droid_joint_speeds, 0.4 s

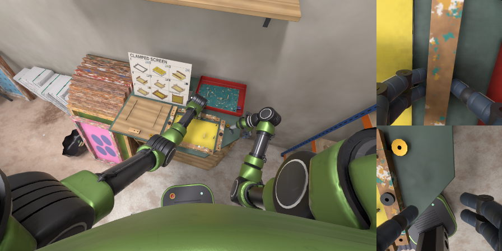R joints 29 -1 110 42 -109 96, 427 -333 88, 0 0 -100, -36 -93 0, 51, tips 0 -34 145, 12 34 147, -12 34 147. L joints -34 34 50 -12 -45 -161, 627 -124 22, 0 0 -100, 94 -35 0, 25, tips 0 21 145, 12 -22 146, -12 -22 146. Torso joints 712. Base. Head -5 62. Camera 98 -7 859, 47 -4 -88, -8 -100 0

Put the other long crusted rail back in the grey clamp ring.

[0.00, 0.00, 0.00, 0.00, 0.00, 0.00, 0.59, 0.000, 0.000, 0.000, 0.000, 0.000, 0.000, 0.000, 0.000, 0.000, 0.00, -0.04, 0.20, 0.03, -0.16, -0.05, 0.94, 0.000, -0.041, -0.022, 0.000, 0.037, -0.016, 0.000, 0.038, -0.017, 0.000, 0.000, 0.000, 0.000, 0.00, 0.00]
